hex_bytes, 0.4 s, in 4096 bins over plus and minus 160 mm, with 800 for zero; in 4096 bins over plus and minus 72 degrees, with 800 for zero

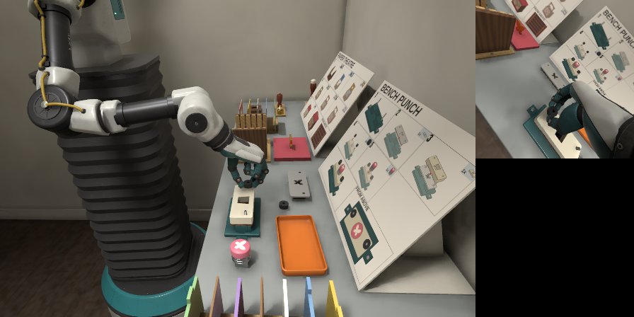R -2 390 607, 0 100 -1, 96 1 28, 16, tips 15 32 124, 23 63 125, 6 63 125, -10 43 56, -22 41 51. Base. Camera 460, -3 47 88, 100 7 0

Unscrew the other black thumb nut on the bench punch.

7F78007FF7FE8023CCFD87F47E480C80781380A80180F806800800800800800800800800800
